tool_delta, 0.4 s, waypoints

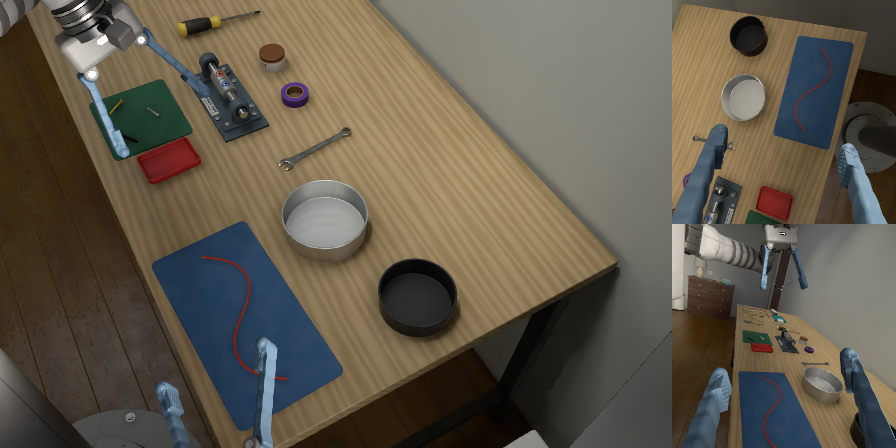R -145 745 327, -21 7 97, 89 -41 22, 124. L -247 664 671, 38 92 -13, -78 24 -58, 124. Camera 1006, 0 81 59, 100 0 0

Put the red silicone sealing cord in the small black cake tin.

L509500512499502500486
